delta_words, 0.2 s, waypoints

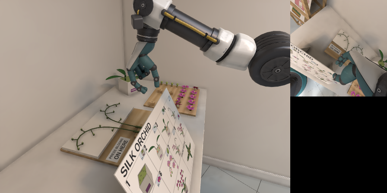R 18 208 469, 48 87 -15, -83 50 26, 31, tips 15 24 124, 23 70 126, 6 70 125, -10 40 66, -21 39 60. Base. Camera 1333, 1 46 89, 100 -2 0

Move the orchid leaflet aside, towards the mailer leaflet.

R away 1 tipaway 0t500500500i500499500m500500500l500500500 B514533491
